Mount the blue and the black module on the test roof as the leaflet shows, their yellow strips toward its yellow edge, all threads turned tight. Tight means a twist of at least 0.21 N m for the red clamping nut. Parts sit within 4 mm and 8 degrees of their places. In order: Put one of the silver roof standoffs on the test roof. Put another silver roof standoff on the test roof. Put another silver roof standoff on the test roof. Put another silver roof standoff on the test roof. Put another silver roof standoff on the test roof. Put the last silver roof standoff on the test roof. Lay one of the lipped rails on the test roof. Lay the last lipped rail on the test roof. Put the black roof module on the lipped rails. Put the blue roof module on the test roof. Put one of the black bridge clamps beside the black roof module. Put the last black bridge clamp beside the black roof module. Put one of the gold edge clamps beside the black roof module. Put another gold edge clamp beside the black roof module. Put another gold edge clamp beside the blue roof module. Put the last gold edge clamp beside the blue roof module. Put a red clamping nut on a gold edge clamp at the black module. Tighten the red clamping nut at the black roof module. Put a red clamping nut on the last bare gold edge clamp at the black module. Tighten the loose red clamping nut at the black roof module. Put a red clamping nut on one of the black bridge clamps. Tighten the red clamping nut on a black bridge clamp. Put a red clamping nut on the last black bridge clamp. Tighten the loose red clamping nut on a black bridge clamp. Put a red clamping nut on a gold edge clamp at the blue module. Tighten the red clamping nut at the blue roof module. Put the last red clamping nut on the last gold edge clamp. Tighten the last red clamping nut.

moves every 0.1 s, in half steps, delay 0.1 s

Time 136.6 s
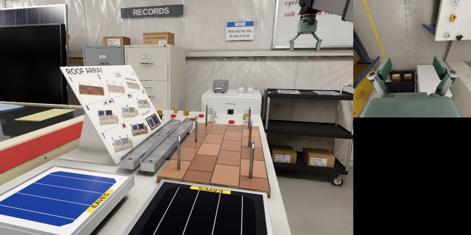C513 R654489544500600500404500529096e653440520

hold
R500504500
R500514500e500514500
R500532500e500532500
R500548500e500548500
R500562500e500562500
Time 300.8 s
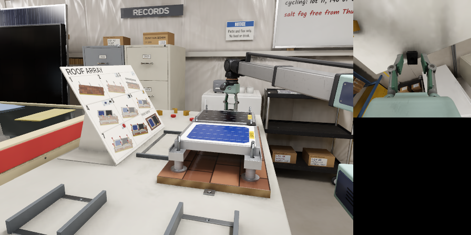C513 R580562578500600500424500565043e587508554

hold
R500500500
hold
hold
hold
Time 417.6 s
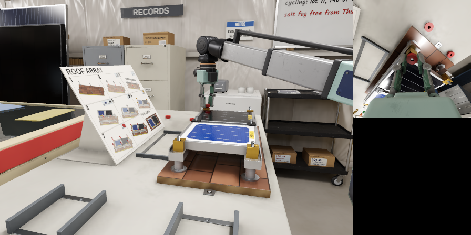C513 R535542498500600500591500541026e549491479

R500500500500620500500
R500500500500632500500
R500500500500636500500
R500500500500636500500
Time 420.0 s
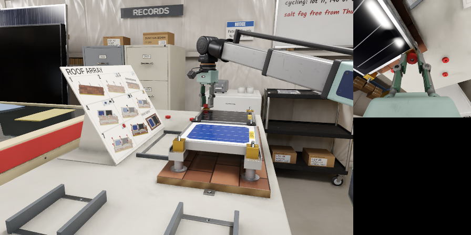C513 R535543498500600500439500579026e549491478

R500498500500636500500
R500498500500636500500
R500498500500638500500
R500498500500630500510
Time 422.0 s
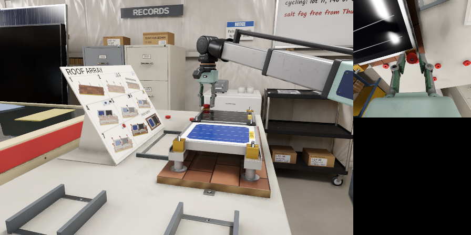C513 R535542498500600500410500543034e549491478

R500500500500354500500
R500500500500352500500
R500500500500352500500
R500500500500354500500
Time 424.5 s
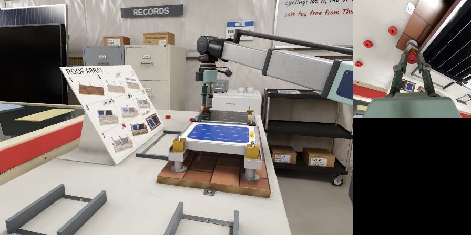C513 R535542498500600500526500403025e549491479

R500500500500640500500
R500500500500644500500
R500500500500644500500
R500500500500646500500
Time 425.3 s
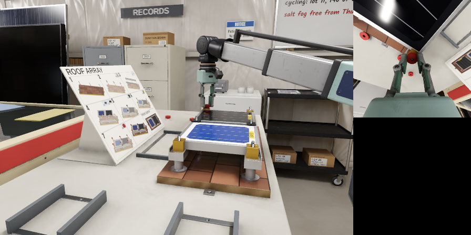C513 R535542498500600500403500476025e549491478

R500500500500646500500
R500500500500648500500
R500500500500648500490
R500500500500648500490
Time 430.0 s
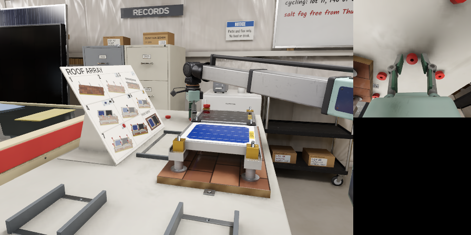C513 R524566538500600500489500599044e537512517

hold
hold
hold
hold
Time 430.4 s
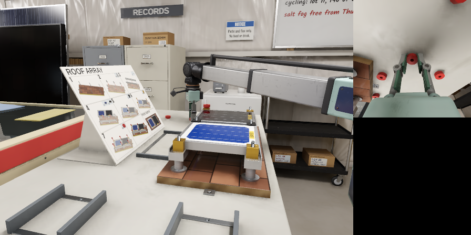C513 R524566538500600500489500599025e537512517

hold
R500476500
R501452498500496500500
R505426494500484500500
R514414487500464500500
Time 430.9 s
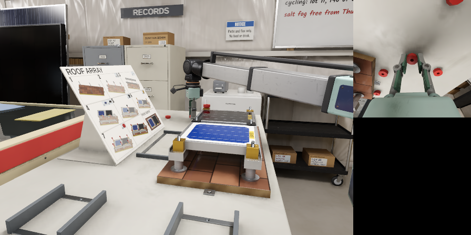C513 R524562538500600500487500599025e537509517

R525422473500432500500
R539436459500402500500
R545450451500382500500
R549454449500372500500
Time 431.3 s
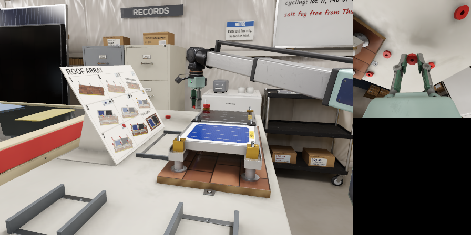C513 R529549534500600500449500586025e541498514

R550456447500368500500
R548456446498368499500
R549460444498366499500
R548466446498366499500
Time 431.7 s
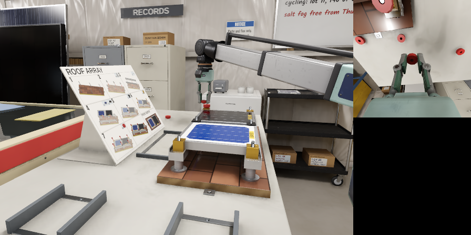C513 R537542525500600500404500529025e549491505

R550472447500366500500
R550480447500366500500
R550488447500366500500
R550492447500366500500
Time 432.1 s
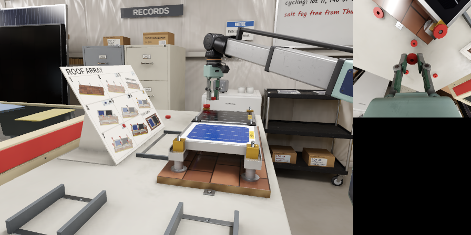C513 R545538516500600500411500454025e556487496

R550496447500366500500
R550498447500366500500
R550500447500368500500
R550502447501368498500
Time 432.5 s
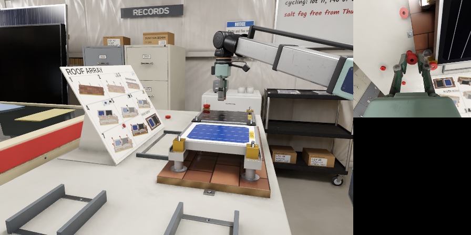C513 R553537507500600500468500405025e564486487

R549502444501366498500
R549502444500366500500
R550500447498366499500
R550500447498366499500
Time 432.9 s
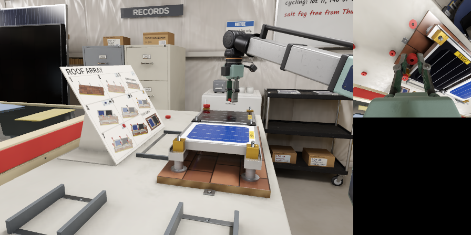C513 R561537498500600500542500409025e572487478

R550500447500366500500
R550502447500366500500
R550502447500368500500
R546502450500374500500
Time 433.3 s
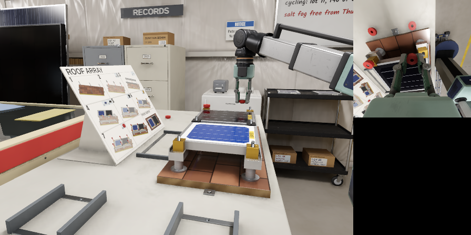C513 R570537489500600500593500464025e580487469

R537502458500400500500
R526500471500428500500
R514500485500458500500
R508500493500476500500
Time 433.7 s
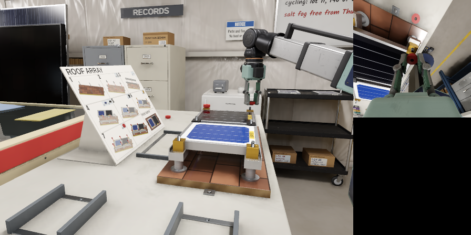C513 R576538483500600500598500518025e586488462

hold
R501500498
hold
hold
hold
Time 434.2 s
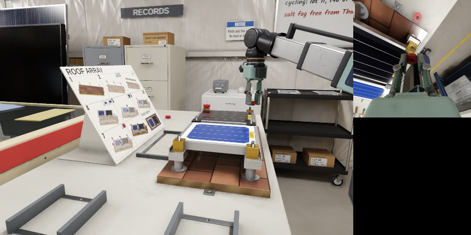C513 R576538482500600500597500525025e587488461

R498502508
R496502516
R495504522
R495504522
R496506516
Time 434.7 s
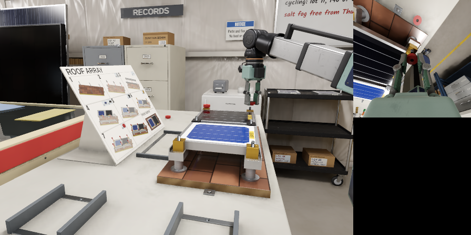C513 R576538484500600500597500525025e587488462

R498508508
R498508504
R500508500
R500510500
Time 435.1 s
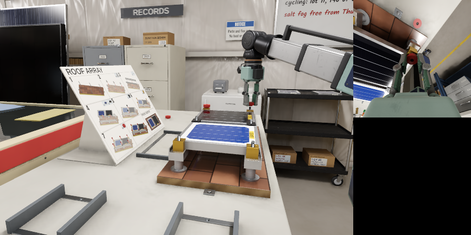C513 R575539486500600500597500525025e586489464

R500510500
R500512500
R500512500
R500512500
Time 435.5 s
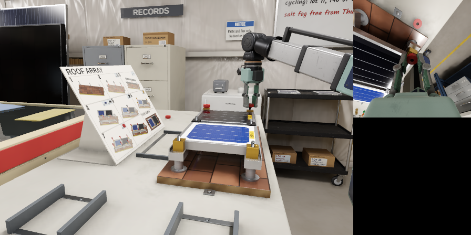C513 R575541486500600500597500525025e586491464

R500510500
hold
hold
R500502500500542500500
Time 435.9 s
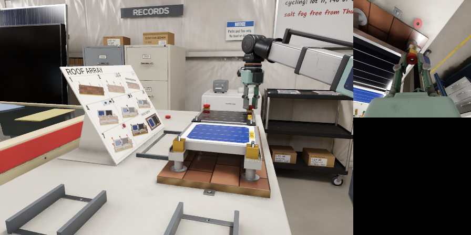C513 R575542486500600500597500525025e586492464

R500502500500586500500
R500502500500620500500
R500502500500632500500
R500502500500636500500
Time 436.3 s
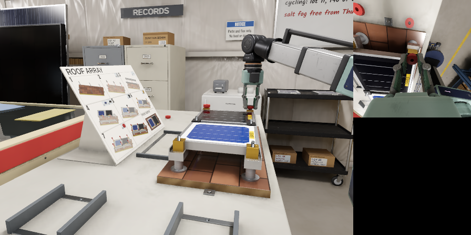C513 R575542486500600500598500479025e586492464

R500502500500636500500
R500502500500638500500
R500502500500638500500
R500502500500636500500
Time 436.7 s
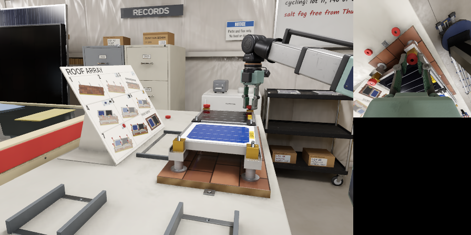C513 R575542486500600500555500416025e586492464

R500502500500636500500
R500502500500636500500
R500502500500638500500
R500502500500638500500
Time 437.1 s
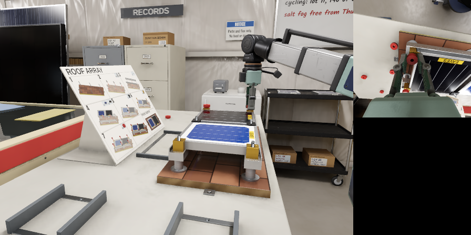C513 R575542486500600500480500402025e586492464

R500502500500636500500
R500502500500636500500
R500502500500636500500
R500502500500638500500
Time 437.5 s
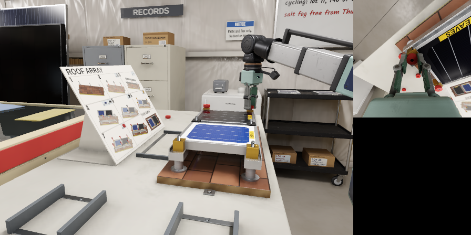C513 R575542486500600500417500445025e586492464

R500502500500638500500
R500502500500636500500
R500502500500636500500
R500502500500636500500
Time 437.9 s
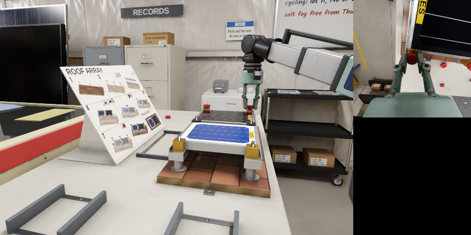C513 R575542486500600500402500519025e586492464

R500502500500638500500
R500502500500638500500
R500502500500636500500
R500500500500636500500
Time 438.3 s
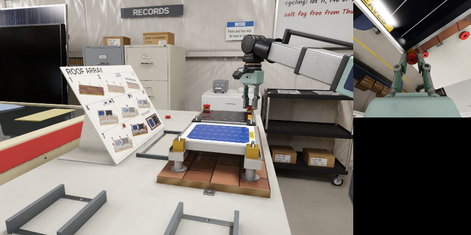C513 R575542486500600500444500583025e586492464

R500500500500636500500
R500500500500638500500
R500500500500638500500
R500500500500636500500
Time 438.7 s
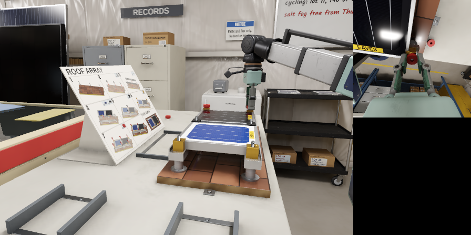C513 R575542486500600500519500598025e586492464

R500500500500630500510
R500500500500594500509
hold
hold
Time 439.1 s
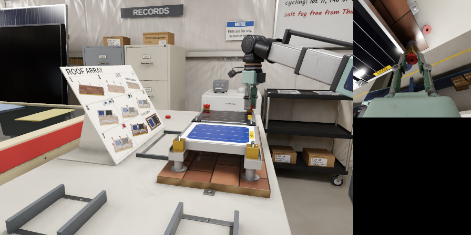C513 R575543486500600500575500566034e586492464

R500500500500498500500
R500500500500458500500
R500500500500414500500
R500500500500382500500
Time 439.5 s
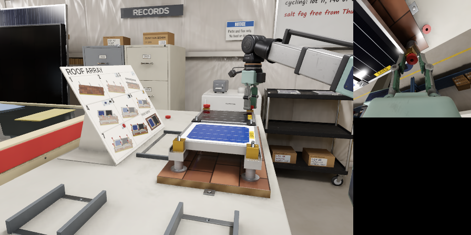C513 R575543486500600500570500571034e586492464

R500500500500370500500
R500500500500366500500
R500500500500364500500
R500500500500364500500
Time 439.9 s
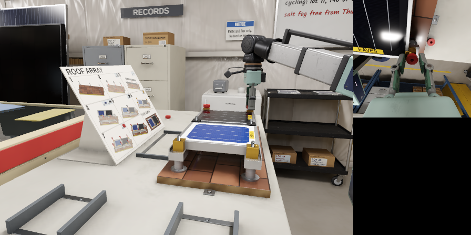C513 R575542486500600500504500600034e586492464

R500500500500364500500
R500500500500364500500
R500500500500362500500
R500500500500362500500
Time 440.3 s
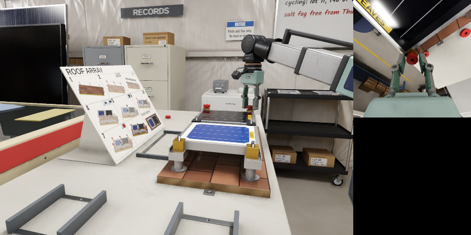C513 R575542486500600500433500574034e586492464

R500500500500362500500
R500500500500364500500
R500500500500364500500
R500500500500364500500
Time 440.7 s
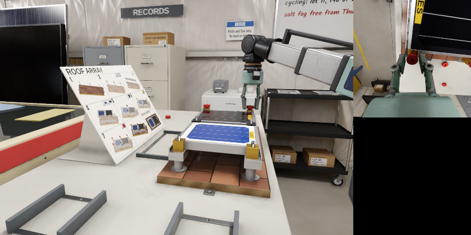C513 R575542486500600500400500504034e586492464

R500500500500364500500
R500500500500364500500
R499500502500364500500
R499500502500364500500
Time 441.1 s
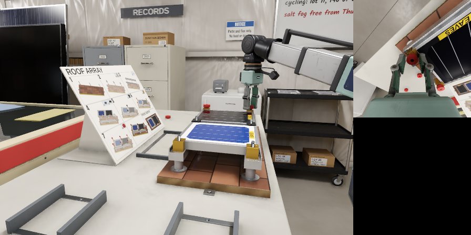C513 R575542486500600500426500433034e586492464

R500500500500362500500
R500500500500362500500
R500500500500364500500
R500500500500364500500
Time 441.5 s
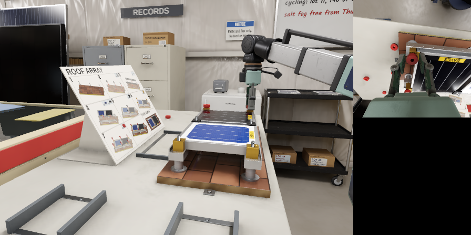C513 R575542486500600500495500400034e586492464

R500500500500364500500
R500500500500364500500
R500500500500364500500
R500500500500364500500
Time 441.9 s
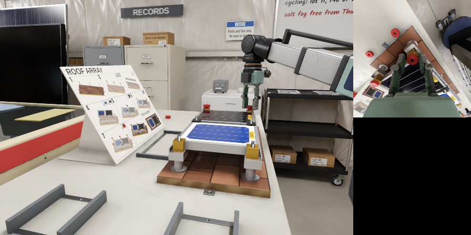C513 R575542486500600500566500425034e586492464

R500500500500362500500
R500500500500362500500
R500500500500370500500
R500500500500408500500
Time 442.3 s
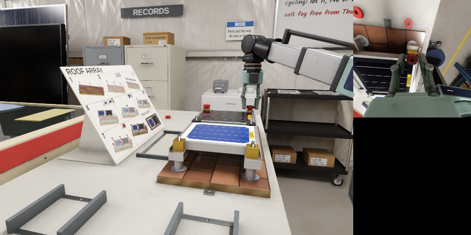C513 R575542486500600500600500494034e586492465

R500500500500448500500
hold
R500500500500494500486
hold
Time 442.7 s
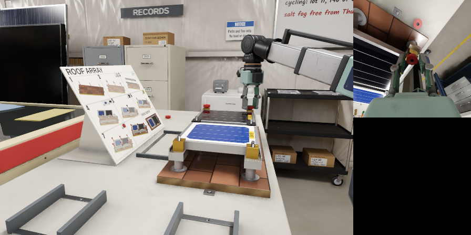C513 R575542486500600500597500526034e586492465

hold
hold
hold
hold
R500500500500500500491
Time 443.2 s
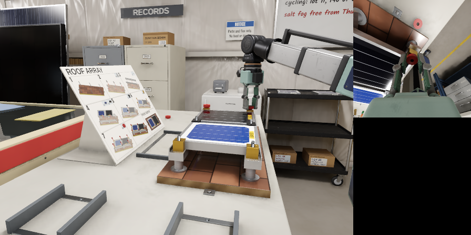C513 R575542486500600500597500526026e586492465

hold
hold
R500500500500544500500
R500500500500588500500
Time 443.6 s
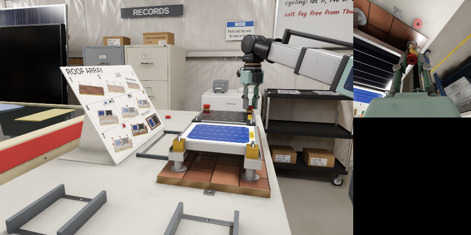C513 R575542486500600500597500526026e586492465

R500500500500622500500
R500500500500632500500
R500500500500634500500
R500500500500636500500
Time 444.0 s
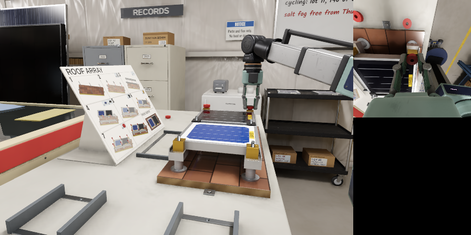C513 R575543486500600500595500469026e586492465

R500500500500636500500
R498500499500636500500
R498500499500636500500
R498500499500638500500
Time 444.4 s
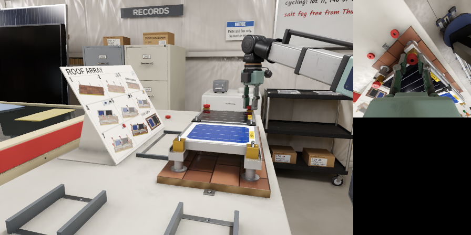C513 R575543486500600500547500411026e586492464

R498500499500638500500
R500500500500638500500
R499500502500636500500
R499500502500636500500
